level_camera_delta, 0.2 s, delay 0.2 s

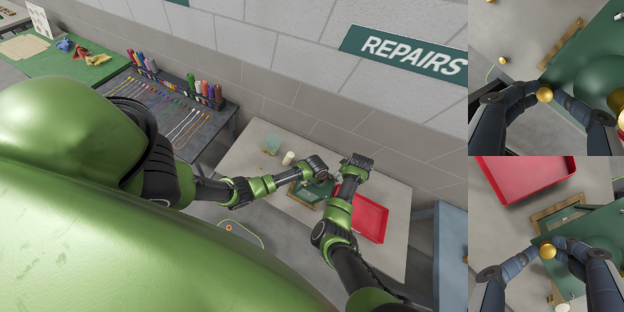R 559 815 315, -6 100 -5, -78 -8 -62, 19, tips 0 -19 144, 12 16 146, -12 19 146. L 387 816 274, -8 100 -1, 99 8 7, 19, tips 0 19 144, 12 -16 146, -12 -18 146. Base. Camera 1018, 0 88 48, 100 0 0

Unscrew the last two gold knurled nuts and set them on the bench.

R500496498500595500501t500500500i500502499m500500499 L499496498501595500501t500501499i500499499m500500500 B500500500
